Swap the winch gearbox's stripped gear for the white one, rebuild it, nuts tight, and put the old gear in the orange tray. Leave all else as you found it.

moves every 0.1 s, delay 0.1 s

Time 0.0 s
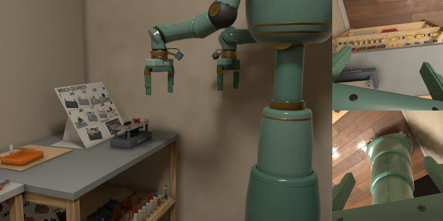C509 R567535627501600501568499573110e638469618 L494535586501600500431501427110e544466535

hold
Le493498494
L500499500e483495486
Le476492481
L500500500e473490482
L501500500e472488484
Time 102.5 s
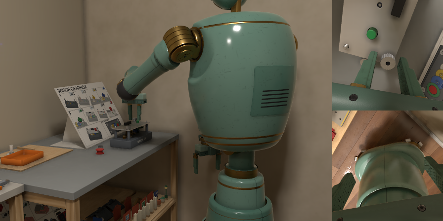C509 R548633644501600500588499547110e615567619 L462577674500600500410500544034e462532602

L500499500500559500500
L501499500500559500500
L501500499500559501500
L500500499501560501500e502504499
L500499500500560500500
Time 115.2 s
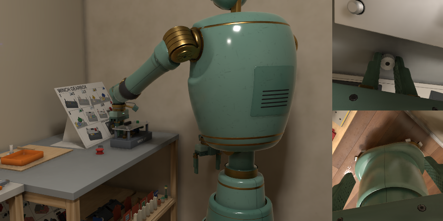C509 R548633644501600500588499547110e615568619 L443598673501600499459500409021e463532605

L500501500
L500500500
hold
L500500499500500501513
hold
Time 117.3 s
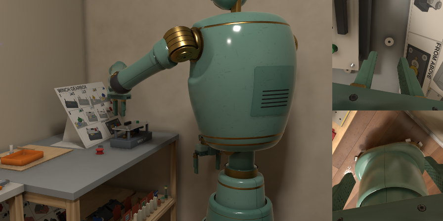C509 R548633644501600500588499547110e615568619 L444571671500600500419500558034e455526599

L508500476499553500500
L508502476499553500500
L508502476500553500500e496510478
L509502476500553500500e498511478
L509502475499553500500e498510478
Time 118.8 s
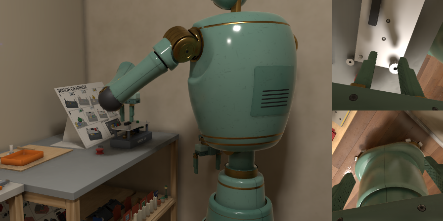C509 R548633644501600500588499547110e615567619 L457572632500600500588500452034e451538563

L505503487499529500500
L502501496
hold
hold
L500507500500498499500
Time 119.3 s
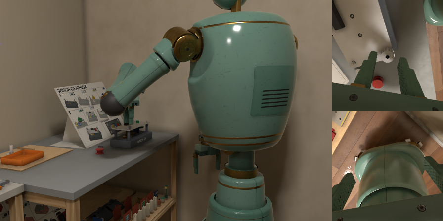C509 R548633644501600500588499547110e615567619 L459573627500600500558500419034e453541558

L500514500500497499500
L500513500500497500500
L500508500500498501466
hold
hold
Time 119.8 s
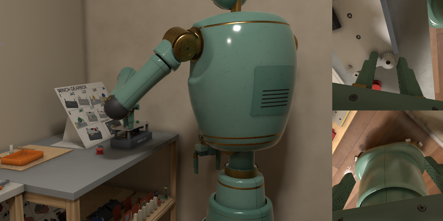C509 R548633644501600500588499547110e615567619 L459578627500600500561500421021e456544558

hold
L500501500500496500500
L500501500500475500500
L500501500500452500500e494494498
L500501500500442500500
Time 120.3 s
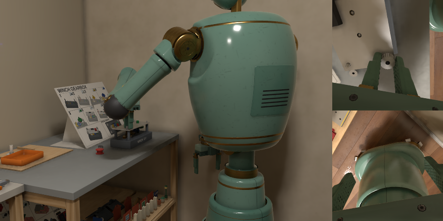C509 R548633643501600501588499547110e615567619 L459577627500600500573500431021e455543557

L500501500500441500500
L500501500500440500500e493492498
L500501500500440500500
L500501500500440500500
L500501500500440500500e494493499
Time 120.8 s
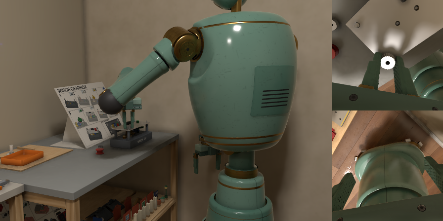C509 R548633643501600501588499547110e615567619 L459577627500600500590500544021e450537556

L500501500500440500500
L500501500500441500500
L500501500500441500500e496493500
L500501500500440500500
L500501500500440500500
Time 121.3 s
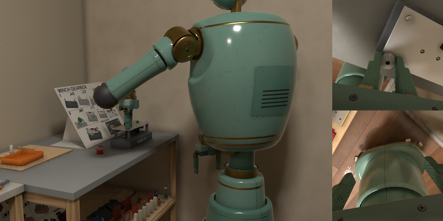C509 R548633643501600500588499547110e615567619 L459577627500600500511500599021e448534556

L500501500500441500500e496495500
L500501500500441500500
L500501500500440500500
L500501500500440500500e497495500
L500501499500440500500
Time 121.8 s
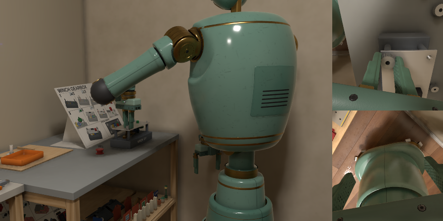C509 R548633644501600500588499547110e615568619 L459577627500600500415500553021e445529556

L500501499500440500500
L500501499500441500500e498496499
L500501499500441500500
L500501499500440500500
L501501499500440500500
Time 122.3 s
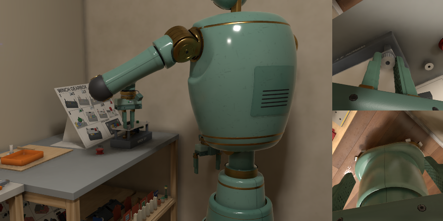C509 R548633644501600500588499547110e615567619 L459577627500600500422500437021e443526556

L501501499500440500500e498497499
L501501500500440500500
L501501500500445500500
L501501500500466500500
L501501500500488500500
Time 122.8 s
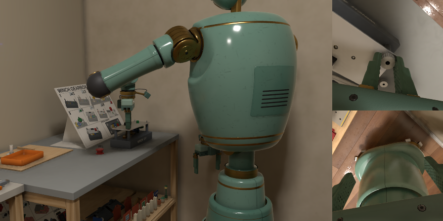C509 R548633643501600501588499547110e615568619 L459577627500600500509500400021e442524556

hold
hold
L501501500500500500513
hold
hold
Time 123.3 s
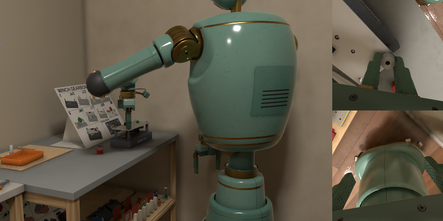C509 R548633644501600500588499547110e615568619 L459577627500600500520500402034e442524557

hold
L500499499501504500500
L500499499500525500500e502504498
L500500500500547500500
L500500500500557500500
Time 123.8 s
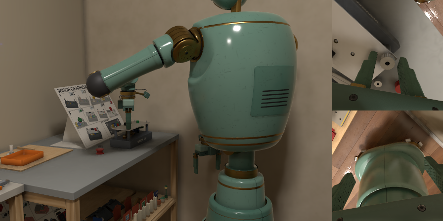C509 R548633644501600500588499547110e615568619 L459577627500600500494500400034e442525556

L500500500500559500500
L501500500500560500500e504507500
L501500500500560500500
L500499500500559500500
L500500500500559500500e503506500
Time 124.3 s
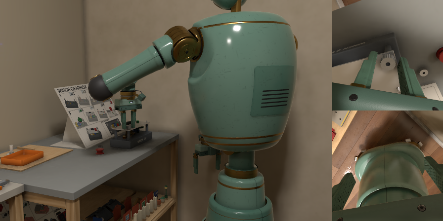C509 R548633644501600500588499547110e615567619 L459578627500600500413500451034e443527556

L500500500500559500500
L500500500500559501500e504507500
L500499500500559501500
L500500499500560500500e505507500
L500500500500560500500
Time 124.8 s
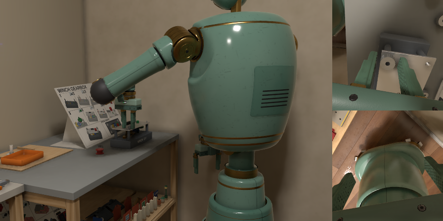C509 R548633644501600500588499547110e615567619 L459577627500600500425500566034e446531556

L501500500500559500500e505508500
L500499500500559501500
L500500500500559501500e505508500
L501500499500559500500
L500499500500559500500e506509500
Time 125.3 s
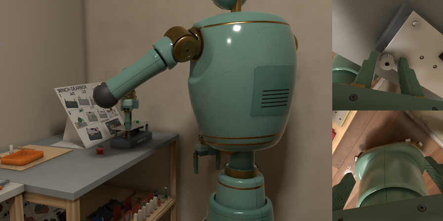C509 R548633644501600500588499547110e615567619 L459578627500600500516500599034e448534556

L500499500500560500500
L500500500500560500500e507509501
L500500500500559500500
L501500499500555500466e508510501
L500500500500534500500
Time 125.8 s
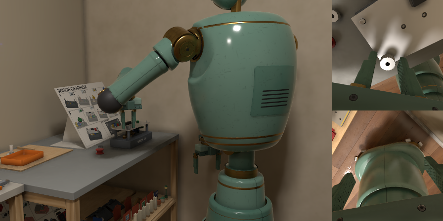C509 R548633644501600500588499547110e615567619 L459578627500600500596500529034e451538556

L500500500500512500500
hold
L500500500500496500500
L500500500500475500500
L500500500500452500500e494492498
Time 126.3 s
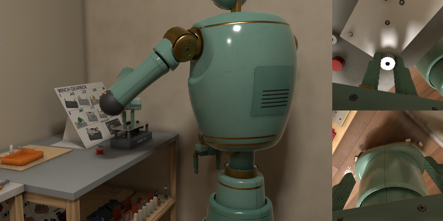C509 R548633644501600500588499547110e615567619 L459578627500600500600500505021e452539557

L500500500500442500500
L500500500500441500500e493492499
L500500500500441500500
L500500500500441500500e495493499
L500500500500441500500
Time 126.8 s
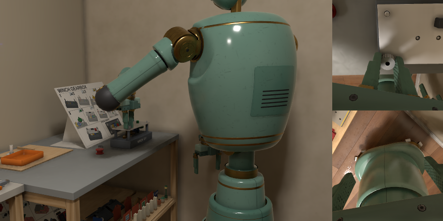C509 R548633644501600500588499547110e615568619 L459578627500600500543500590021e448534556

L500500500500441500500
L500500500500440500500e496493500
L500500500500440500500
L500500500500441500500
L500500500500441500500e496495500
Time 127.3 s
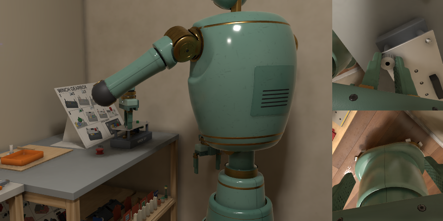C509 R548633644501600500588499547110e615567619 L459577627500600500446500584021e446531556

L500500500500441500500
L500500500500440500500
L500500500500440500500e498496501
L500500500500441500500
L500500500500441500500
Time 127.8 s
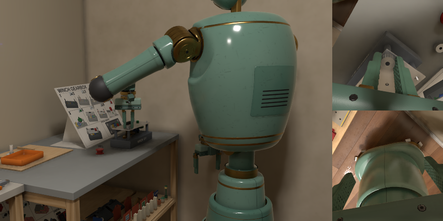C509 R548633644501600500588499547110e615568619 L459577627500600500401500488021e444528556

L500500500500440500500
L500500500500440500500e498496499
L500500500500441500500
L500500500500441500500
L500500500500445500500
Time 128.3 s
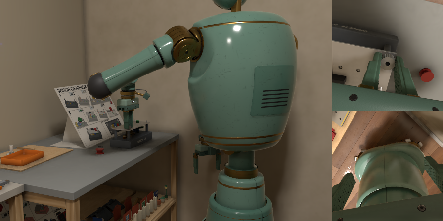C509 R548633644501600500588499547110e615567619 L459577627500600500467500405021e442525556

L500500499500465500500
hold
hold
hold
L500500500500500500513
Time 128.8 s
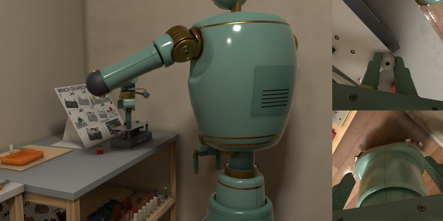C509 R548633644501600500588499547110e615567619 L459577627500600500520500402021e441523556

hold
hold
hold
L500499500500514500500e502504499
L500499500500537500500
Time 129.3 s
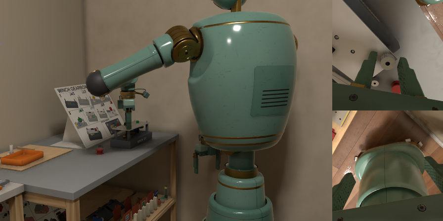C509 R548633644501600500588499547110e615567619 L459577627500600500512500401034e442524556

L501500499500553500500
L501500499500559500500
L500500500500560500500e503507499
L500500501500560500500
L501500500500559500500
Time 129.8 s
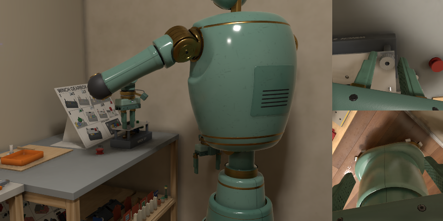C509 R548633644501600500588499547110e615567619 L459577627500600500426500433034e443526556

L500500500500559500500e503506498
L500500500500559500500
L500500500500559500500e504507500
L500499500500560500500
L501500499500560500500
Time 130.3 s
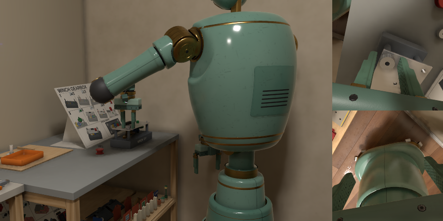C509 R548633644501600500588499547110e615567619 L459578627501600500407501537034e444529556

L500500500500559501500e505508500
L500500500500559501500
L501500500500559500500
L500499500500559500500e505508500
L500499500500559500500
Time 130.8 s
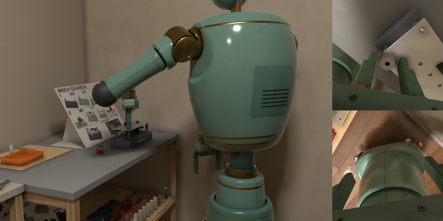C509 R548633644501600500588499547110e615567619 L459578627500600500493500600034e446532556

L501500499500560500500e506509500
L500500500500560500500
L500500500500559500500e507509501
L500499500500559500500
L500499500500559500500e508510500
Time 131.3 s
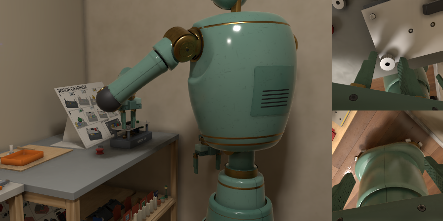C509 R548633644501600500588499547110e615567619 L459578627500600500587500549034e450537556

L500500500500546500466
L500500500500522500500
hold
L500500499
L500500499501487500500
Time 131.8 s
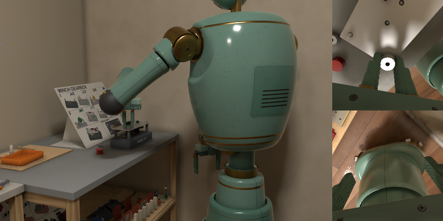C509 R548633644501600500588499547110e615567619 L459577627501600500600499498021e452540557

L500500499500463500500
L500500499500446500500e493492499
L500500499500440500500
L500500499500440500500e494492500
L500500499500440500500
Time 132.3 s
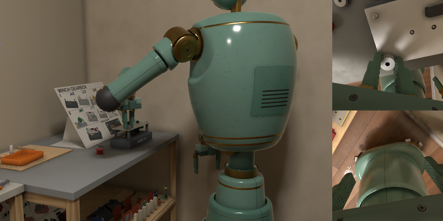C509 R548633644501600500588499547110e615568619 L459577627500600500562500579021e449536556

L501500499499440500500
L501500500500441500500e495493501
L501500500500441500500
L501500500500440499500e497494500
L501500500500440499500
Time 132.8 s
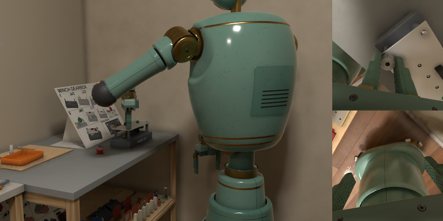C509 R548633643501600500588499547110e615568619 L458577627500600500466500594021e446532556

L501500500500441500500
L500500500500441500500e497495500
L500500500500440500500
L500500500500440500500
L500500500500441500500e497496500
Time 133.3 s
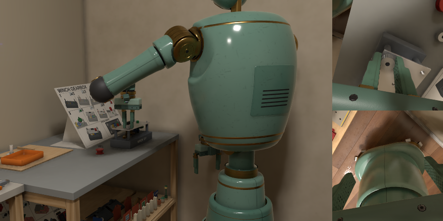C509 R548633643501600500588499547110e615567619 L459577627500600500401500510021e444528556

L500500500500441500500
L500500500501441500500
L500500500501441500500
L500500500500440500500e498497500
L500500500500440500500
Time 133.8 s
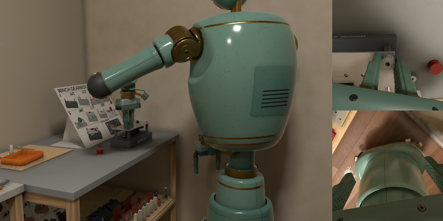C509 R548633644501600500588499547110e615568619 L459577627500600500457500410021e442525556

L500500500500441500500
L500500500500454500500
L499500499500478500500
hold
hold
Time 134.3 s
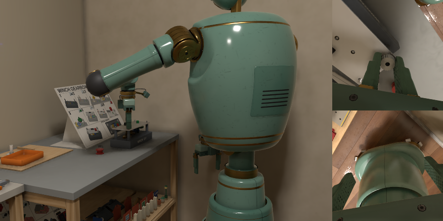C509 R548633644501600500588499547110e615568619 L459577627500600500520500402021e441523556

L500500499500500500513
hold
hold
L500499500
L500499501500504500500
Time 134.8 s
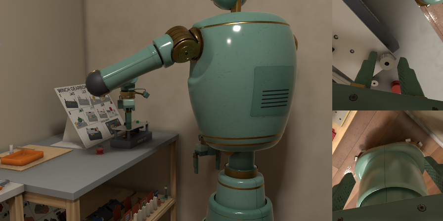C509 R548633644501600500588499547110e615568619 L459577627500600500520500402034e441523556

L500499500500525500500e503505500
L500500500500547500500
L500500500500558500500
L500500500500559500500
L501500500500559500500e503506499
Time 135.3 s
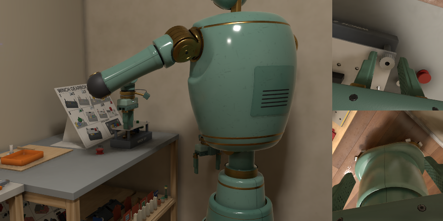C509 R548633644501600500588499547110e615567619 L458577627500600500452500412034e442525556

L501500500500560500500
L500500499500560500500
L500499500500559500500e503506499
L500500500500559500500
L500500500500559500500
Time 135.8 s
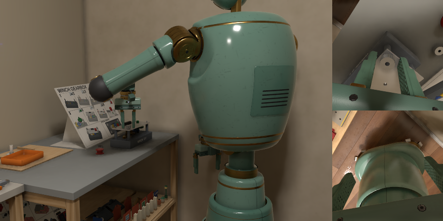C509 R548633644501600500588499547110e615567619 L459577627500600500400500505034e444527556

L500499500500559500500e504507500
L501499500500559500500
L501500499500560500500
L500500500500560500500e505508499
L500500500501559500500
